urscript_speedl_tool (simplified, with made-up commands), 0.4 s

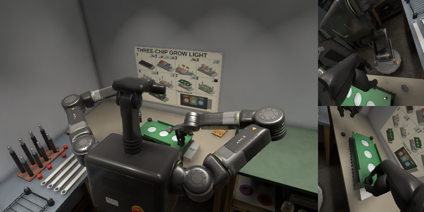R 54 773 846, -1 100 -1, -32 1 95, 14, tips 15 26 124, 15 64 126, 6 45 62, -10 42 56, -22 42 51. L -196 722 928, 0 100 0, -11 0 99, 20, tips 15 -23 124, 15 -71 125, 6 -44 74, -10 -40 66, -21 -39 60. Base. Camera 896, -4 54 84, 100 7 0

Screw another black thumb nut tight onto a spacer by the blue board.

right: speedl(in_tool([-0.001, -0.001, 0.027, 0.00, 0.00, 0.00]), a=5)
right: rq_move(255)
right: set_thumb([0.000, 0.000, 0.000])
right: set_index([0.000, 0.000, 0.000])
right: set_middle([0.000, 0.000, 0.000])
right: set_ring([0.000, 0.000, 0.000])
right: set_little([0.000, 0.000, 0.000])
left: speedl(in_tool([0.000, 0.000, 0.000, 0.00, 0.00, 0.00]), a=5)
left: rq_move(202)
left: set_thumb([0.000, 0.000, 0.000])
left: set_index([0.000, 0.000, 0.000])
left: set_middle([0.000, 0.000, 0.000])
left: set_ring([0.000, 0.000, 0.000])
left: set_little([0.000, 0.000, 0.000])
set_base([0.000, 0.000, 0.000])
